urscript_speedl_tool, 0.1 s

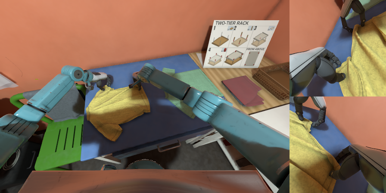R -46 519 450, -1 100 2, -40 -2 92, 38, tips 15 20 124, 21 73 126, 4 74 126. L -252 519 444, 2 100 2, -54 3 -84, 31, tips 15 -24 124, 21 -70 125, 4 -70 125. Base. Head 0 55. Camera 1315, 0 82 58, 100 0 0

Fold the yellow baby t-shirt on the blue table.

speedl(in_tool([0.000, 0.000, 0.000, 0.00, 0.00, 0.00]), a=5) # right
rq_move(165) # right
set_thumb([-0.002, 0.030, 0.000]) # right
set_index([0.000, -0.020, 0.000]) # right
set_middle([0.000, -0.026, 0.000]) # right
speedl(in_tool([0.001, 0.012, -0.001, -0.10, 0.01, 0.00]), a=5) # left
rq_move(184) # left
set_thumb([0.000, -0.020, 0.000]) # left
set_index([0.000, 0.010, 0.000]) # left
set_middle([0.000, 0.000, 0.000]) # left
set_base([0.000, 0.000, 0.00])
set_head([0.00, 0.00])
